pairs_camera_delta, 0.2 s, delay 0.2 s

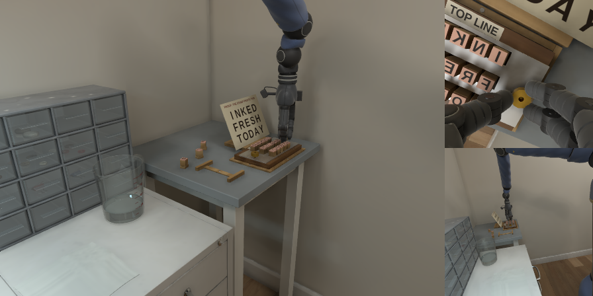R 212 -45 1110, 2 93 37, 28 -36 89, 12, tips 0 -18 176, 15 16 178, -15 16 177. Base. Camera 409, -1 -93 -36

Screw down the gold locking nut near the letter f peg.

position x=-2 y=-1 z=+1 rotation rx=+1.0 ry=+43.6 rz=+17.2 grip=-12 thumb thumb_x=+0 thumb_y=+10 thumb_z=-4 index index_x=+0 index_y=-7 index_z=-2 middle middle_x=+0 middle_y=-5 middle_z=-2 | base forward=+0 left=+0 turn_left=+0.0
